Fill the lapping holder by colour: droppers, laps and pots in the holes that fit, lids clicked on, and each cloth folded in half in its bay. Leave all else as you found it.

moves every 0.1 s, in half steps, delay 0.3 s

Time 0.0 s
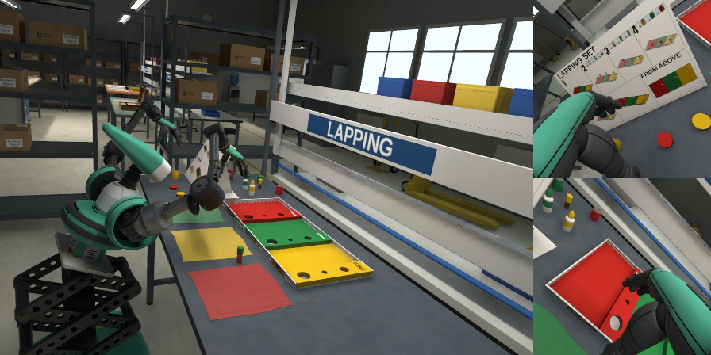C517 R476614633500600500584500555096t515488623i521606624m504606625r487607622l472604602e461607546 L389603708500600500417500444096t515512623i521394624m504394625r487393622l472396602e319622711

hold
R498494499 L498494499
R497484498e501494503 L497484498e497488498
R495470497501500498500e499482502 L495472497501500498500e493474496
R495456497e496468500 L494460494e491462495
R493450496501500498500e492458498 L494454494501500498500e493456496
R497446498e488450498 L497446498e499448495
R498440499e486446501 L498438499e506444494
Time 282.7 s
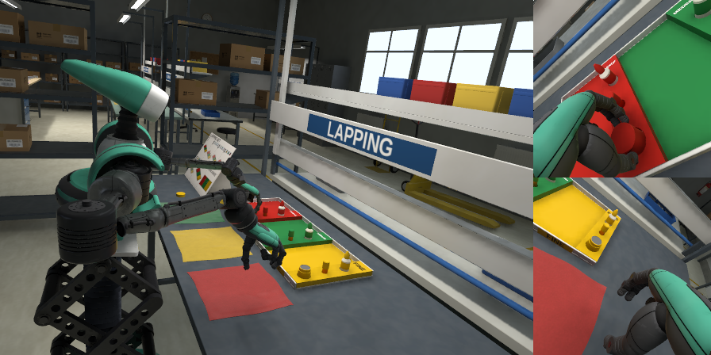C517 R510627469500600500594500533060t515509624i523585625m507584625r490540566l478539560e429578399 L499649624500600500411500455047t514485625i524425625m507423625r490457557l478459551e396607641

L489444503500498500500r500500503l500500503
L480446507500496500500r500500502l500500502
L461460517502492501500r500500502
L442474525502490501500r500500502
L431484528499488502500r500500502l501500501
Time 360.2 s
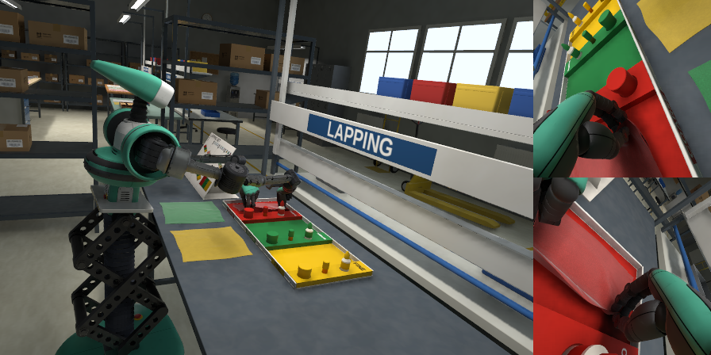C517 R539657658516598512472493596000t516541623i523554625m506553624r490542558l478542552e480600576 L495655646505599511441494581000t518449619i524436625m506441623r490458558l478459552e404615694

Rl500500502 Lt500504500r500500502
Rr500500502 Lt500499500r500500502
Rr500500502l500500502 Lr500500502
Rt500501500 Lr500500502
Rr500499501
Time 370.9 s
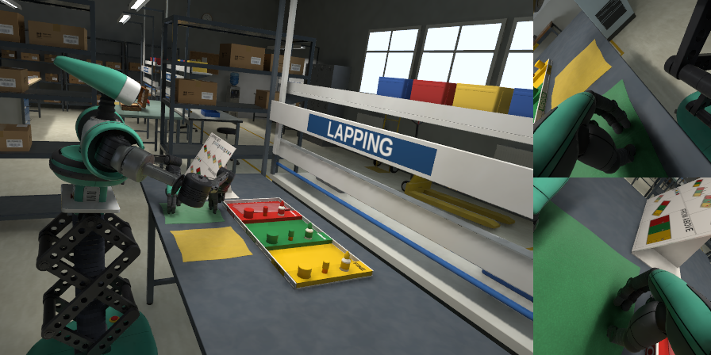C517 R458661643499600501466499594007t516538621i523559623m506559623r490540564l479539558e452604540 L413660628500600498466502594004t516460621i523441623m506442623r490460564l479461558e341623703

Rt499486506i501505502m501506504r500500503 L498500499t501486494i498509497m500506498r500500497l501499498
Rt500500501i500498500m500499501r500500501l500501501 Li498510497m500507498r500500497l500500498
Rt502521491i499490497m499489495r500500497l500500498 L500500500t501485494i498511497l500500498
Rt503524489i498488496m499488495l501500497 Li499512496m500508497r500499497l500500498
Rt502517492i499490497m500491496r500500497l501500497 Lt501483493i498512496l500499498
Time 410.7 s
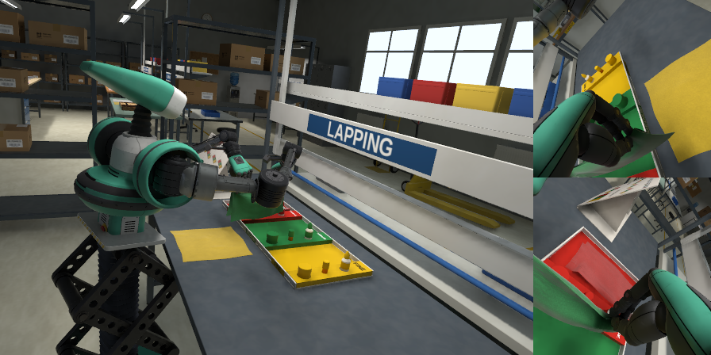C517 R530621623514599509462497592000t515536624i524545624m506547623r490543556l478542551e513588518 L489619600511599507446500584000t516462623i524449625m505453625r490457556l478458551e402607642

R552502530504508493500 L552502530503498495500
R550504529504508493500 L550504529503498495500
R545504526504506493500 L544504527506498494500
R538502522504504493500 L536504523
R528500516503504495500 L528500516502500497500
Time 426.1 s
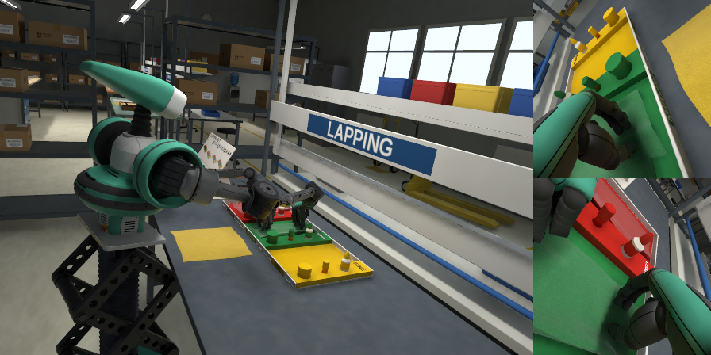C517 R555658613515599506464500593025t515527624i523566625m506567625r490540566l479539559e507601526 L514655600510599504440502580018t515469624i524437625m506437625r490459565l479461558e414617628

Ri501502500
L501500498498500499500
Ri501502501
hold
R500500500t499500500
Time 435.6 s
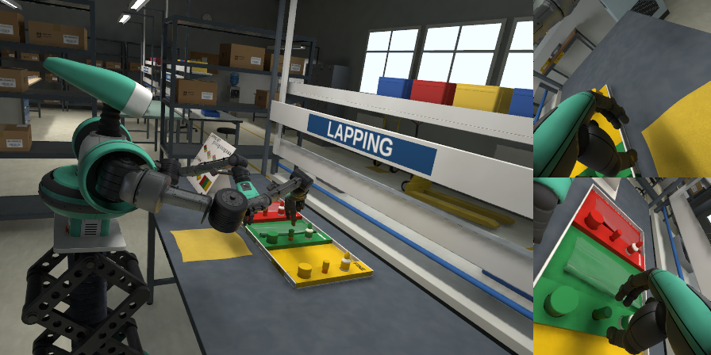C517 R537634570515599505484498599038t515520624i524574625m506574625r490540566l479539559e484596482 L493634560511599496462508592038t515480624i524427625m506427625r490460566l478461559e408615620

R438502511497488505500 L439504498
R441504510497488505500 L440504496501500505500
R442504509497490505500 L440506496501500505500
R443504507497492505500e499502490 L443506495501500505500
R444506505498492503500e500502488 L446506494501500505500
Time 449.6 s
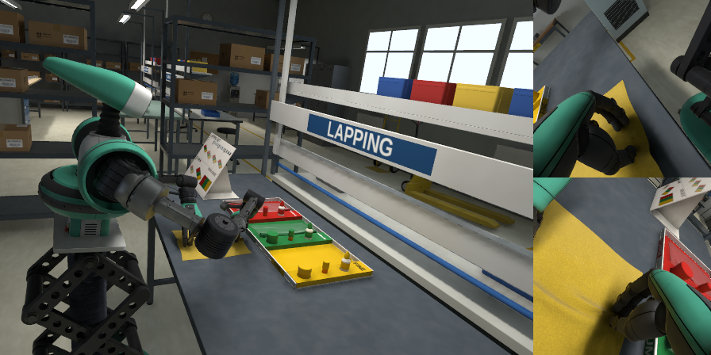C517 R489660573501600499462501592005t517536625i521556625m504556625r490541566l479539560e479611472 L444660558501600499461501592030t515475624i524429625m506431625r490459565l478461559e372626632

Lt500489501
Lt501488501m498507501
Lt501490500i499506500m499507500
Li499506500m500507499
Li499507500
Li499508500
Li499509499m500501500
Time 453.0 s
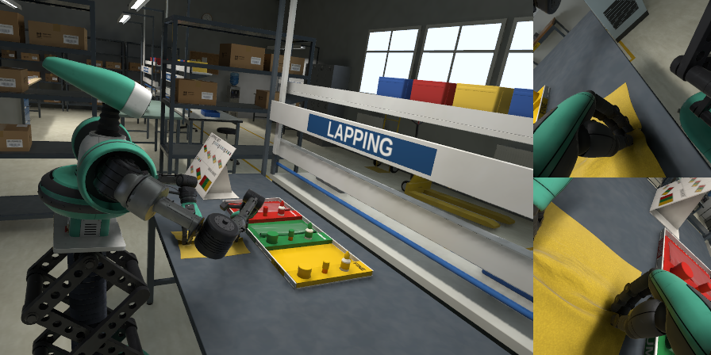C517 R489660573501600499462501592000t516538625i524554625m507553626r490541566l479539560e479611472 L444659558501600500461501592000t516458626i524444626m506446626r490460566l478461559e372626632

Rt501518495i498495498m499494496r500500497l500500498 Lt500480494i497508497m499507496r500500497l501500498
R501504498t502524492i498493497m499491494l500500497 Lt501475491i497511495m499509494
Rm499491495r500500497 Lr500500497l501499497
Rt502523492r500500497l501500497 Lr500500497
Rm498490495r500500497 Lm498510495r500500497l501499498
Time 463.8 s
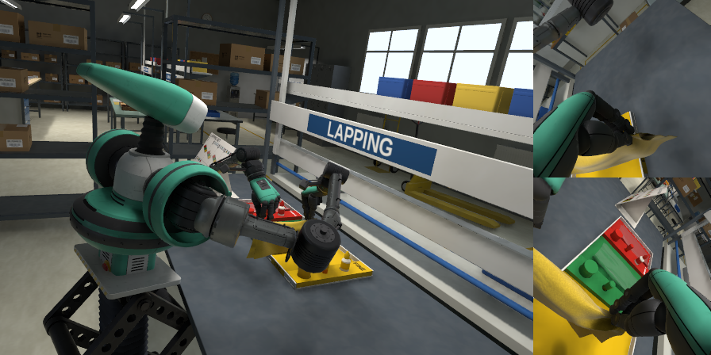C517 R555618541512599511456495590000t516539626i525550626m504547625r490543556l478542551e539595440 L513618520509599507441500581000t516457626i525447626m507448626r490457556l478459551e437608579

R561502498506510494500 L559502501503500495500
R561502502505508496500 L559500506503500495500
R560502509505508496500 L559502510503500495500
R558502515505508496500 L558500515503500495500
R556502516505506496500 L556502518503500495500
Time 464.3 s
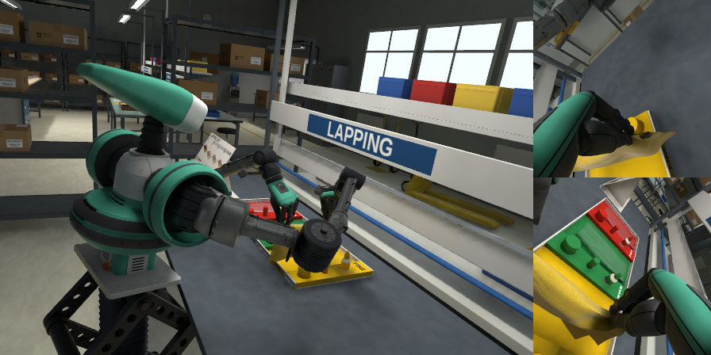C517 R570619540517597515464493593000t516539626i525550626m504547625r490543556l478542551e539594439 L527618519513599510441500581000t516457626i525447626m507448626r490457556l478459551e444605575

R550502517502506497500 L550500517
R542502515502504497500 L541502517502498497500
R530502512 L530500512
R520500509502502497500 L520500509
R510500506501502498500 L510498506499500497500
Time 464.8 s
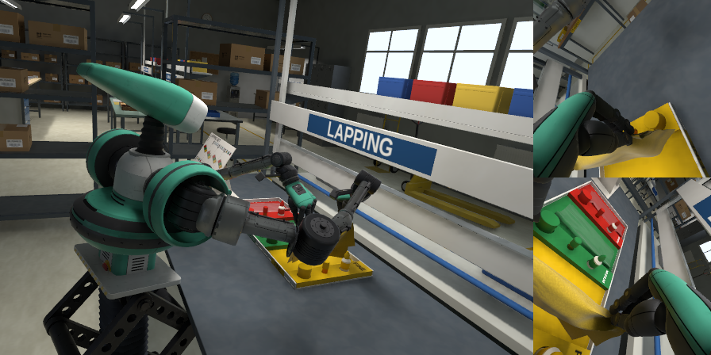C517 R586620543521596516470490595000t516539626i525550626m504547625r490543556l478542551e539593449 L543619523515598512441499581000t516457626i525447626m507448626r490457556l478459551e452600568

L503500502
hold
R498498499
hold
hold
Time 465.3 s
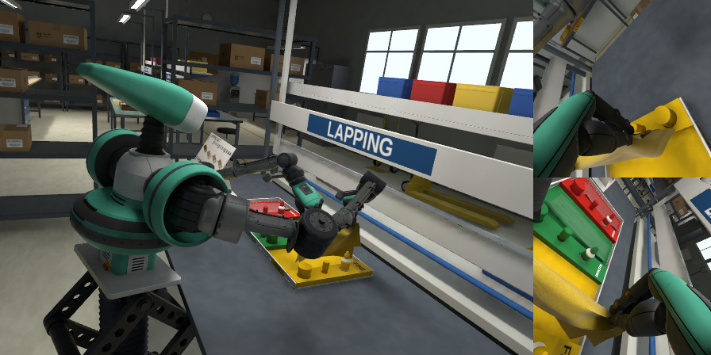C517 R590620545522596517470490595000t516539626i525550626m504547625r490543556l478542551e539593451 L547619525517598512441500581000t516457626i525447626m507448626r490457556l478459551e453600567

R499504502 L498504503
R498508503502500501500 L496508507
R497516505501500503500 L494516510501500503500
R496520507502500504500 L493520512
R497528510502500504500 L495530513498500503500
R496534511502500504500 L495536513
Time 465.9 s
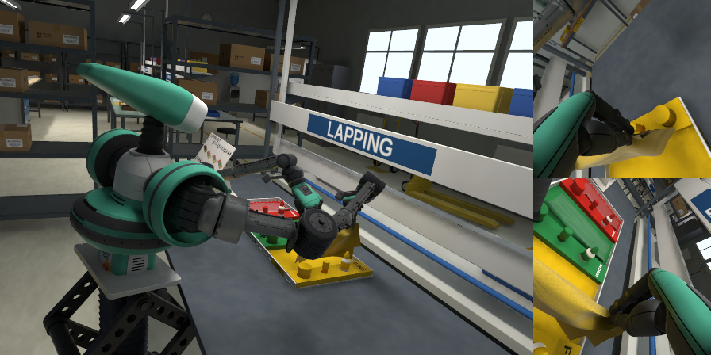C517 R589621545522596518471489595000t516539626i525550626m504547625r490543556l478542551e538594452 L546620526517598512441500581000t516457626i525447626m507448626r490457556l478459551e452601567

R493538512502500504500 L494538515
R493538512502500504500e498512503 L491536516499500502500
R493536517503500502500 L489536519
R491534520503500502500 L490534522499502502500
R489532524503500502500 L491532525499502502500
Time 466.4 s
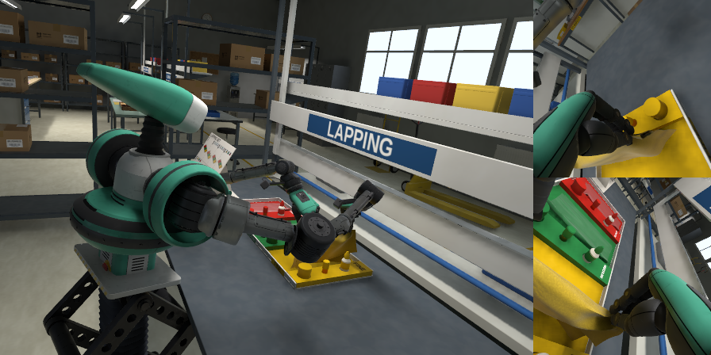C517 R588629548518596519471486595000t516539626i525550626m504547625r490543556l478542551e537597453 L545628530515598511441500581000t516457626i525447626m507448626r490457556l478459551e449605569

R488530525 L490530526499500502500
R487528527502500501500 L487528527
R486526529501500503500 L486528529499500502500
R487528527501500503500 L486526529499500502500
R487528527502500501500 L486528529e480508514
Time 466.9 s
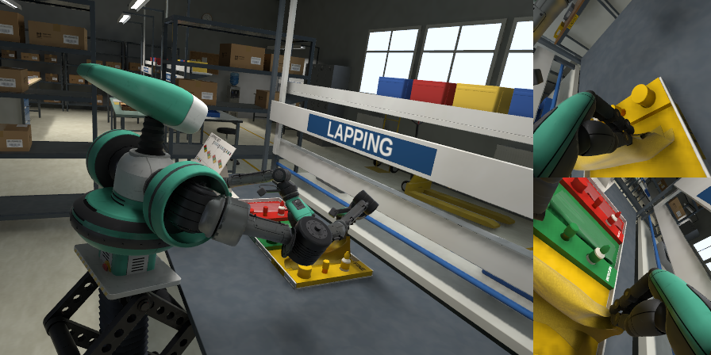C517 R586637553517596521471484594000t516539626i525550626m504547625r490543556l478542551e536600456 L542636535514599510441500581000t516457626i525447626m507448626r490457556l478459551e446609571

R488530525502500501500 L487528527e480508514
R488528525 L488530525499500502500e482508511
R488530525502500501500 L488532525
R488530525503500502500 L487530527
R487530527 L486530529
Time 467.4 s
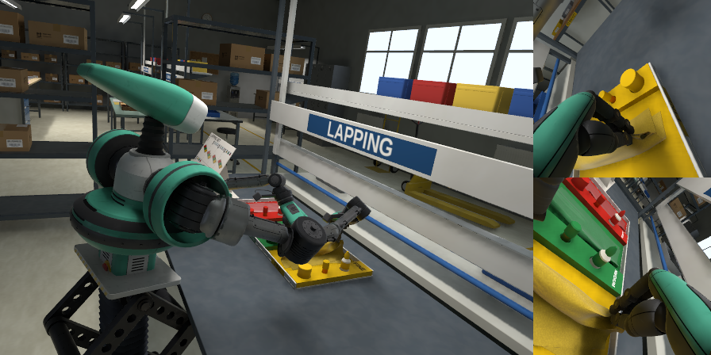C517 R583645560515596523471482594000t516539626i525550626m504547625r490543556l478542551e534603463 L539644543513599510441499581000t516457626i525447626m507448626r490457556l478459551e440612574

R490528526502500501500 L489528528499500502500
R489524524502498501500 L489524524
R491520520 L491520520
R492516514502500501500 L494514515
R497510510 L496510511
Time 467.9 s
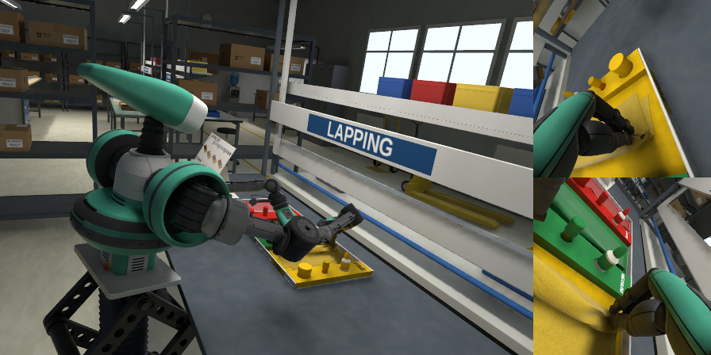C517 R579653567513596524471480594000t516539626i525550626m504547625r490543556l478542551e530605470 L536652550511599509441499581000t516457626i525447626m507448626r490457556l478459551e436615576

R497506505 L497504505
hold
hold
hold
R501498498499500502500t501522491 Lt501478492
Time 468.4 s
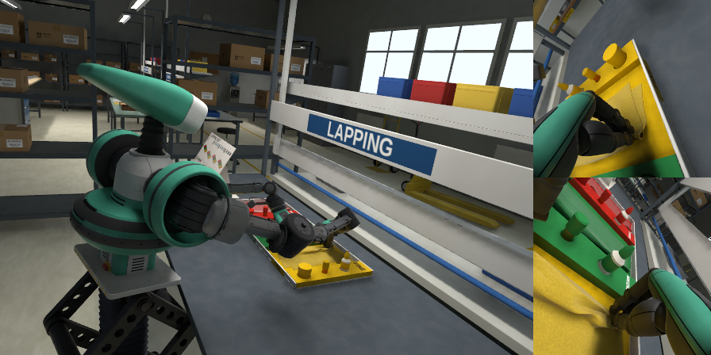C517 R578656570512596525471479593000t516539626i525550626m504547625r490543556l478542551e529606473 L534655553511599509441499581000t516457626i525447626m507448626r490457556l478459551e435616577

Rt501514495i498497499m501499498r500499502l500499501 L500500500498500499500t500487495i498505497m499504496r500501502l500501501
R501498498t500499498i500508501m501511500r500497504l501499503 Lt500504499i499494499m500493499r500501504l501502506
Rt499488499i500512500m502518501r500498508l501498507 Lt499514499i499487500m500485499r500502508l501502505
R502500497t499486499i500517499m501518500r500499505l500498505 L499498497t500517499i499485500m500485500r500501505
Rm501512501r500500503l500499503 Lt499516499i500489499l500500502
R502498497t500495500r500500502l500500502 Lt500508499i500496499m500497500r500500502l500500502
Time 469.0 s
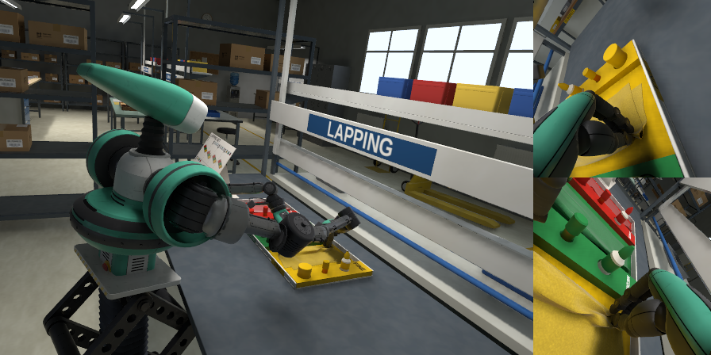C517 R578656570512596525471480594000t516539625i524552626m505552624r490541559l478541553e529605474 L534655553511599508441500581000t516458625i524444626m506444625r490459559l478460554e435616577

Ri500502500 L501498498t500503500
R500494496r500500502 L501494498i500501500r500500502l500500502
R500488496r500500502l500500502 L502488497r500500502
R501482494 L501482494
R501476494 L502476492l501500501
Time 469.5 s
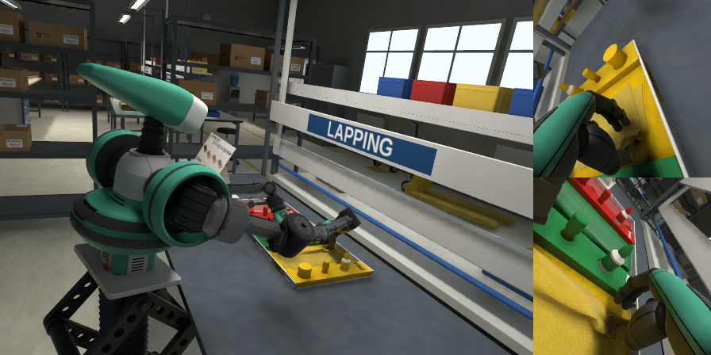C517 R579656569512596525471479594027t515526624i524568625m507568626r490541565l478539558e529605473 L535655552511599508441500581028t515475624i524431625m506432625r490460564l478461558e435616576

R502472492 L504472493
R504470489 L505470491
R507472479 L509472484
R512474467 L511474476499500502500
R513476461498500499500 L515476474
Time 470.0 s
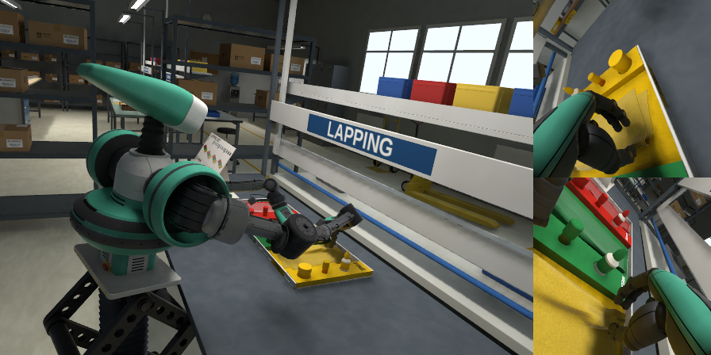C517 R579651567512596525471479594027t515526624i524567625m507568626r490541566l478539560e531604470 L535650551511599508441500581028t515475624i524432625m506432625r490460566l479461559e436614577

R513478461e517488466 L515476474499500502500
R512480467497500501500e512488475 L512480479
R509484475e508492482 L509484484
R504490484 L507488488
R504492489 L505492491
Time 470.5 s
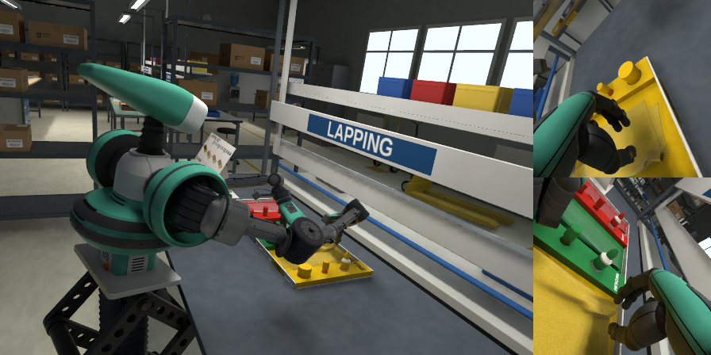C517 R582645559512596524471480594027t515526624i524567625m507568626r490541566l478539560e534603461 L538643545510599507441500581028t515475624i524432625m506432625r490460566l479461560e441611574

R504494493
L501498498
hold
hold
L500500500499500502500
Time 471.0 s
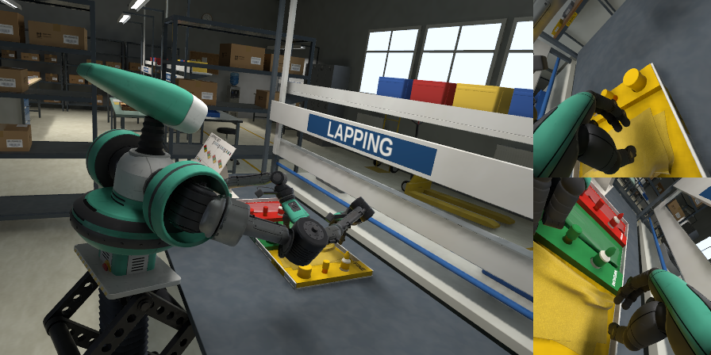C517 R584643556512597523471481594027t515526624i524567625m507568626r490541566l478539560e535602459 L540641543510599508441500581028t515475624i524432625m506432625r490460566l479461560e443610573

hold
hold
hold
hold
hold
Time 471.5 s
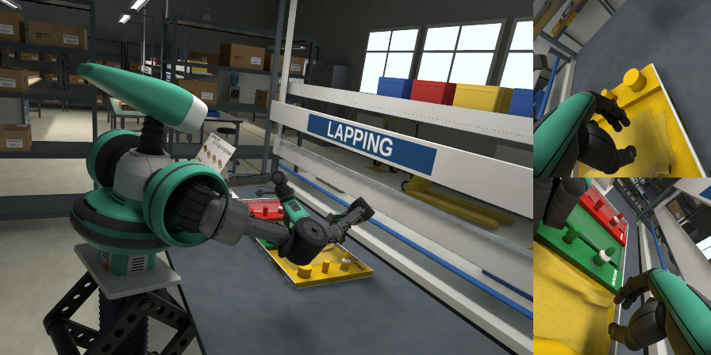C517 R584643556512597523471481594027t515526624i524567625m507568626r490541566l478539560e535602459 L540641543510599507441500581028t515475624i524432625m506432625r490460566l479461560e443610573

L498498499
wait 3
R502504497 L504504498500498500500
R507508495 L507508495500496500500
R511514493 L511516493498496499500
R514518492501500498500 L514522492498494499500
R514526492 L517530491499494502500
R514532492 L517532491499494502500
R511536493 L514536492
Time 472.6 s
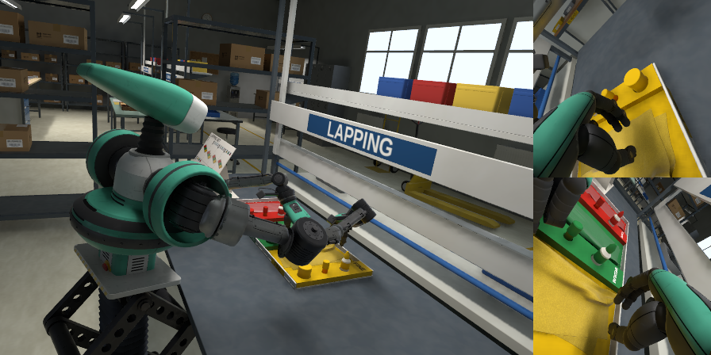C517 R585645555512597523471481594027t515526624i524567625m507568626r490541566l478539560e535603460 L541643542510599507439501579028t515475624i524432625m506432625r490460566l479461560e444611572

R510536494 L509538496
R506532497 L505536496
R503528499 L503530499
R501522498 L503522499
R500516500 L500516500
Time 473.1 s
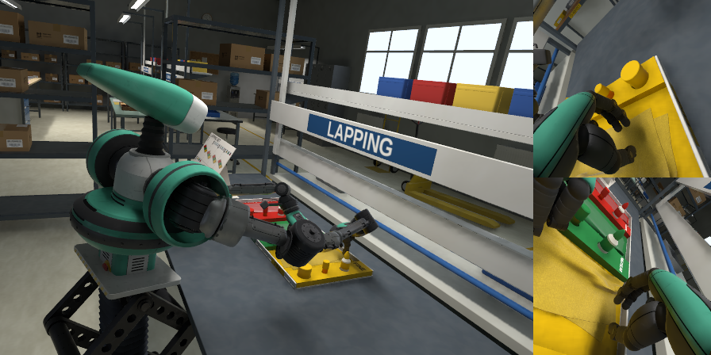C517 R588653553513596524471481594027t515526624i524567625m507568626r490541566l478539560e533605463 L545652540508599506437500577028t515475624i524432625m506432625r490460566l479461560e446613568

R500508500
L500502500
hold
hold
hold
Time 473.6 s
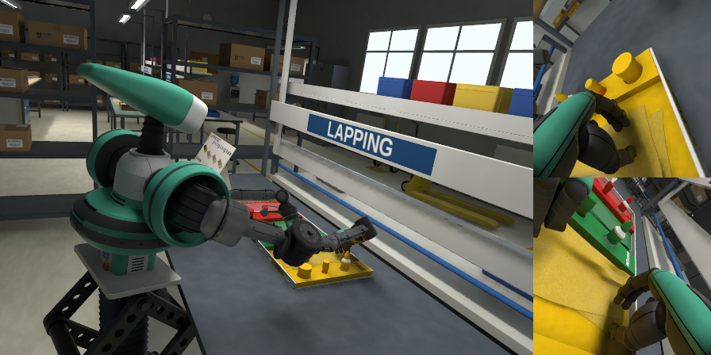C517 R589657553513596524471481594026t515526624i524567625m507568626r490541566l478539560e532606464 L545657540509599506437500577028t515475624i524432625m506432625r490460566l479461560e445615567

hold
R500502500
R500504500
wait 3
R500506500
hold
hold
Rt501499501
L500502500
hold
Rt501498500 L502504501
L502504501
L502504501
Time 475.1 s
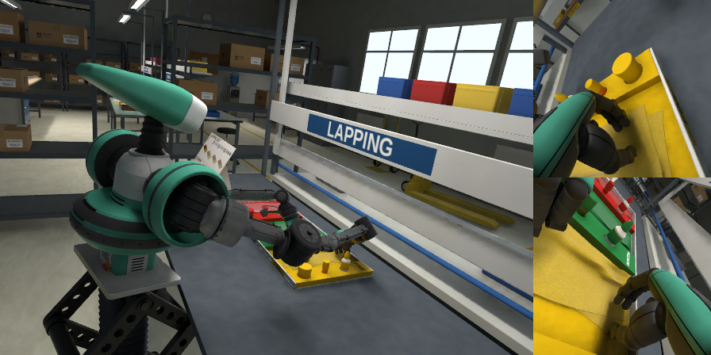C517 R589657553513596523471481594025t515527625i524567625m507568626r490541566l478539560e532606464 L545657539509599506437501577028t515475624i524432625m506432625r490460566l479461560e445615567

R500504500
hold
R502506501
hold
Rt501498501
Rt501498501 Li500499501
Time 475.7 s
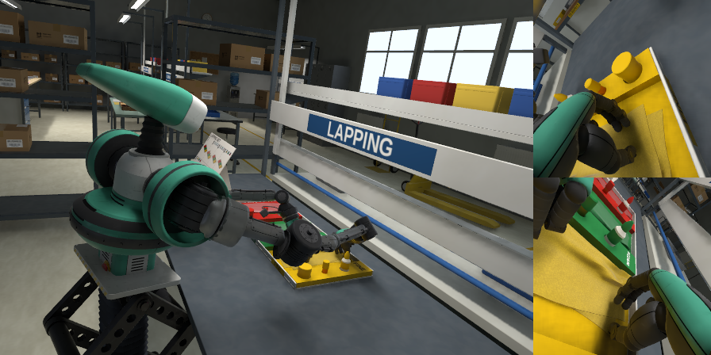C517 R589658553513596523471481594026t515527624i524567625m507568626r490541566l478539560e532606464 L545657539509599506437501577028t515475624i524433625m506432625r490460566l479461560e446615566

L499504502502502501500
L497502501502504501500
L493504501502506501500
L491504500502508501500
L490504501499510502500
R500506500 L490504501499512502500
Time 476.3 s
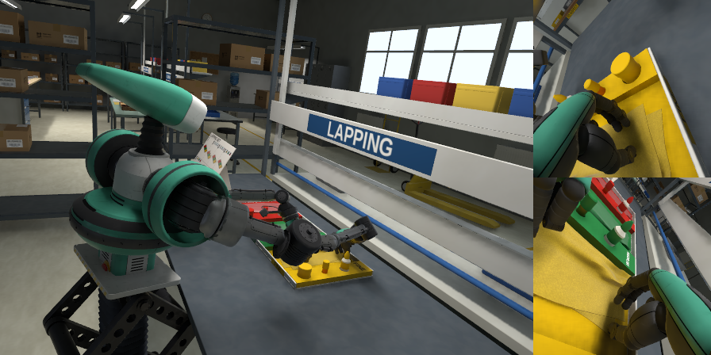C517 R589657553513596523471481594026t515527625i524567625m507568626r490541566l478539560e532606464 L545657539509599507438500579028t515475624i523432626m506432625r490460566l479461560e445615567

L487504502502512501500
L487504502502512501500
Rt500498500 L488504500502510501500
L492504502499508502500i501501499
Rt500497500 L493504501
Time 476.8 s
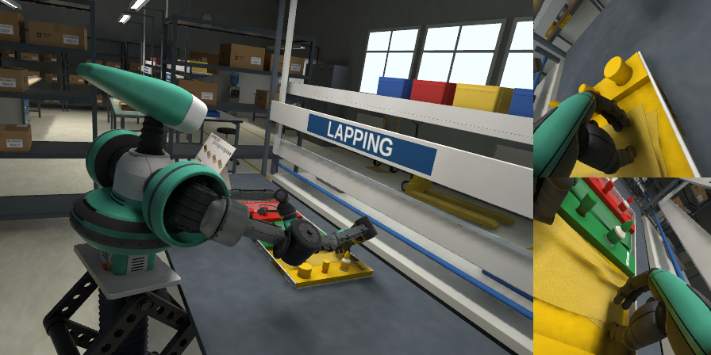C517 R589657553513596523471481594026t515526625i524567625m507568626r490541566l478539560e532606464 L542657539509599506446500584028t515475624i523431626m506432625r490460566l479461560e445615567

hold
L497504501502502501500
hold
Rt500498501
R500506500
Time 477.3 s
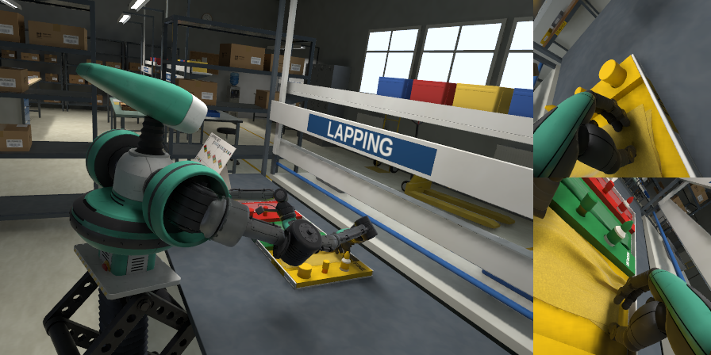C517 R589657553513596523471481594026t515526624i524567625m507568626r490541566l478539560e532606464 L541657539509599505449500586028t515475624i524432625m506432625r490460566l479461560e444615568

hold
R500504500 L500500500
R500500500 L500498500i500501501
R501494498 L500490500
R501486498 L500484500
R498476499 L500474500
R495464501498498499500t500501499 L498464499
R491456500496498500500t500502499 L497454498498500499500i500499499
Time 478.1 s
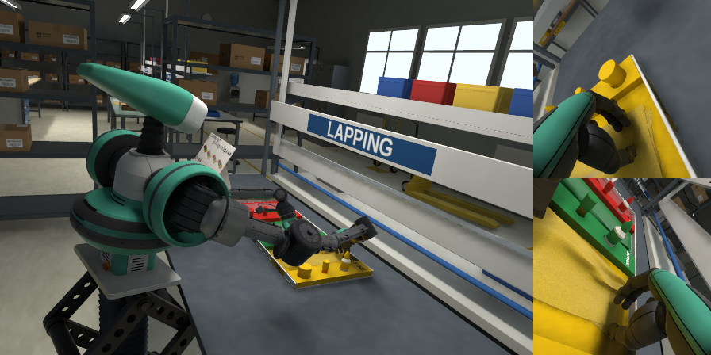C517 R589657553513596523471481594027t515525625i524567625m507568626r490541566l478539560e532606464 L541657540509599506450500586028t515475624i524433626m506432625r490460566l479461560e444615568

R487448499496500500500 L495450497
R482446499494500499500 L492448498497498498500
R476446498491500500500 L492446498497498498500
R476448498491500500500 L490448497497496498500
R476454498491500500500 L491452495497496498500
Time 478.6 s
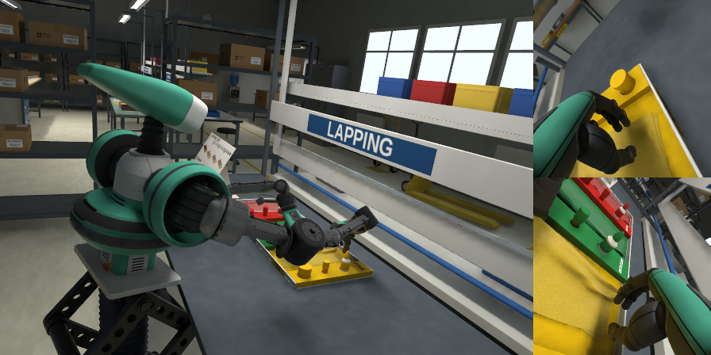C517 R587647553513597521471484594026t515526624i524567625m507568626r490541566l478539560e535603460 L540646539509599505449501586028t515475624i524432625m506432625r490460566l479461560e444612570

R480462498494500499500 L493464496497498498500
R485476498494500499500 L496476500
R494486499 L497486501
R497494501 L498494499
hold
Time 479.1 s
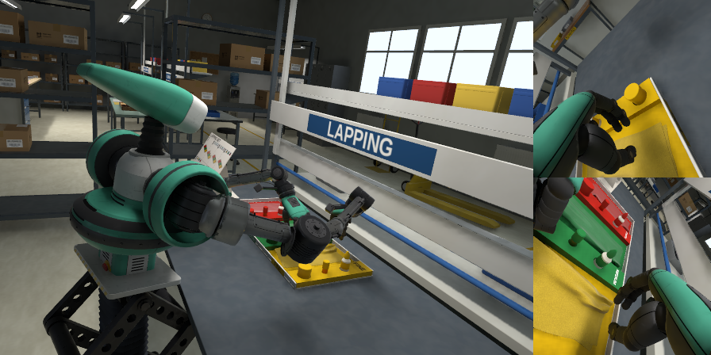C517 R581635552514598514471490595026t515526624i524567625m507568626r490541566l478539560e536599457 L538635538511599502447504585028t515475624i524432625m506432625r490460566l479461560e443610573

hold
hold
R493492496499500502500t500497500i500504500m500503500 L495496501498498499500t500504500i500496500m500496500
R487484495t500491500i500509500m500509500 L488490505t500509500i500491500m500491500
R480474491498500503500t500486500i500514500m500514500e505486482 L480482507499496502500t500514500i500486500m500486500
R472468489497500505500t500483500i500517500m500517500 L474476508499496502500t500517500i500483500m500483500
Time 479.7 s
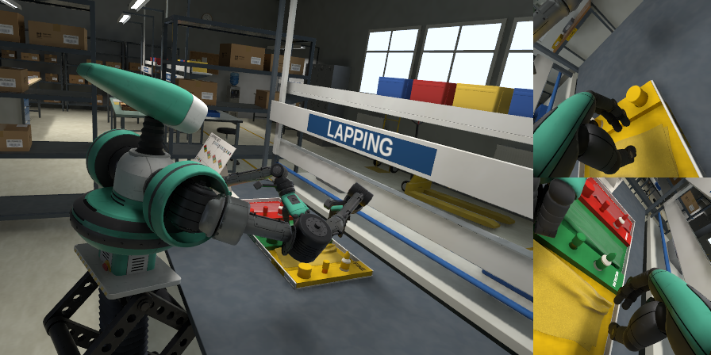C517 R581634552514598513471492595026t515526624i524567625m507568626r490541566l478539560e537599457 L538634538511599502447504585028t515475624i524432625m506432625r490460566l479461560e443610573

R466458483494500506500t500482500i500518500m500517500 L466472511499496502500t500518500i500482500m500482500
R458454481494502506500t500481500i500517500m500517500 L461470512498494503500t500518500i500482500m500482500
R457454475494502506500t500483500i500517500m500517500 L457466515498494503500t500515500i500484500m500482500
R452462471494502506500t500486499i500512499m500514500 L457466515498494503500t500513498i500489499m500487500
R453474462497504505500 L456470512498494503500i500494499
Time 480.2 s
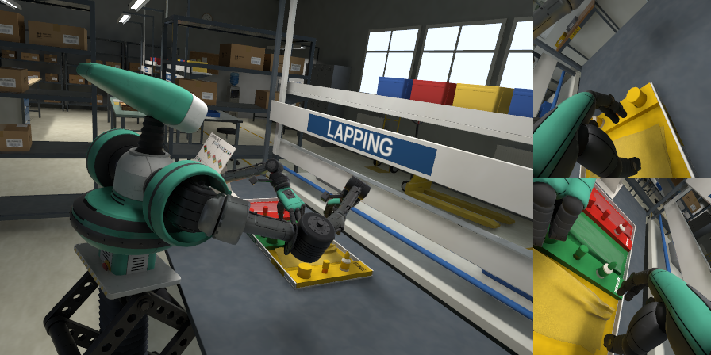C517 R574627549511599510471493595070t515505624i524590626m507590626r490541566l478539560e538595451 L532629540511599501444505583073t515496624i524409625m507409625r490460566l479461560e438610577

R452484454497504505500i499503499 L453476510498494503500t500504499
R453492450498504503500 L448484510498494503500e462502527
R451494449498504503500 L446490511498492503500
R451496449497506505500m500500499e494492437 L446492511500492504500
R451494449 L447492509500494504500
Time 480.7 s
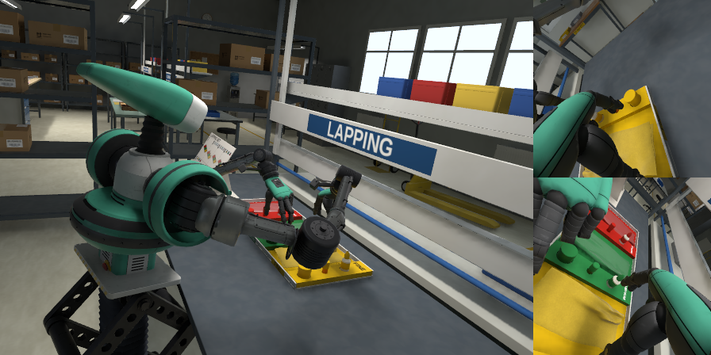C517 R564620541508599507474495596096t515488623i524605624m507606626r490541566l478539560e539595442 L522622544509600500440505580096t515512623i524395625m507394625r490460566l479461560e432610582

R452494447496504502500 L447492509501494503500
R452496447496506502500 L444494510500492504500
R451494449497506505500 L444492510500492504500
R451492449497504505500 L444492510498494503500
R451494449497504505500 L447492509498494503500
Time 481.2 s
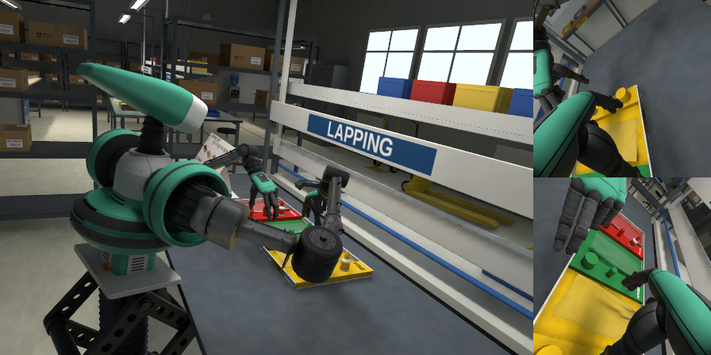C517 R551618528506600505478496597096t515488623i523606624m507606625r490541566l478539560e537594426 L508620546506600500435504576096t515512623i524394624m507394625r490460566l479461560e421611588

R454494448498506503500 L447494509500492504500
R452494447498506503500 L447494509500492504500
R452494447496504502500 L446492511501494503500
R451494449495504504500 L444492510500494504500
R453496450495504504500 L447492509500494504500
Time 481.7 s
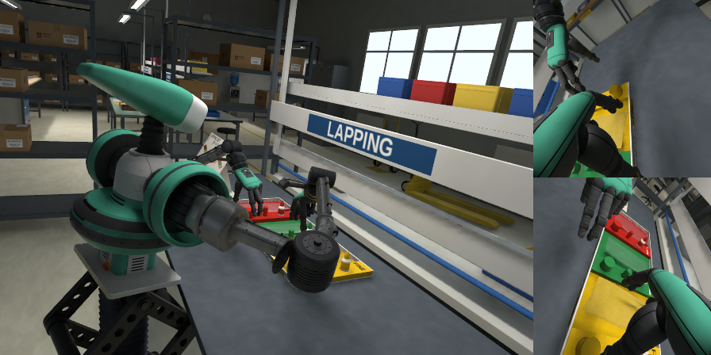C517 R537617514503600503484497599096t515488623i523606624m507606625r490541566l478539560e530588408 L493618549503600500429503571096t515512623i524394624m507394625r490460566l479461560e407612592

R458496456498504503500 L454494508500494504500
R465496464498504503500 L461494508499494502500
R474496474 L470496504499496502500
R481498480499502502500 L480498503
R490498490 L489498503501498503500
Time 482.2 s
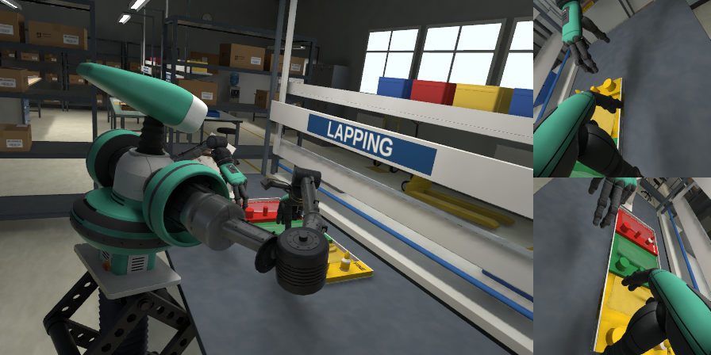C517 R526615502501600501488499599096t515488623i523606624m507606625r490541566l478539560e522581395 L480616551501600500425501567096t515512623i524394624m507394625r490460566l479461560e394610594

R498500496
hold
hold
hold
hold
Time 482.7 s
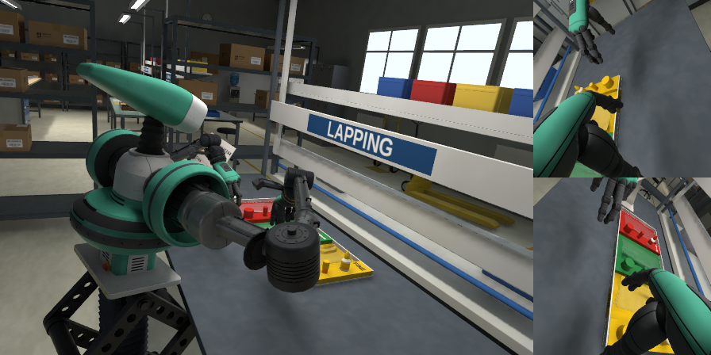C517 R522615499500600500489500599096t515488623i523606624m507606625r490541566l478539560e519578392 L476615552500600500424500565096t515512623i524394624m507394625r490460566l479461560e392609594

hold
hold
hold
hold
hold
